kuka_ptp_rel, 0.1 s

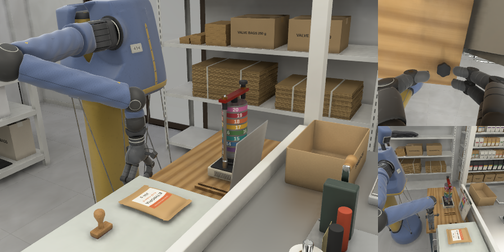R joints 98 76 -124 127 -68 -13 -136, 486 -476 803, -1 0 -100, 6 -100 0, 46, tips 0 -35 159, 15 33 160, -15 33 160. Torso joints 720. Base. Camera 1410 -1474 1556, -53 77 -36, 83 55 -4

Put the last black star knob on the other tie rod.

PTP_REL {A1 -0.40, A2 -0.09, A3 -0.04, A4 -0.38, A5 0.41, A6 -0.12, A7 0.41}
GRIP(45.9)
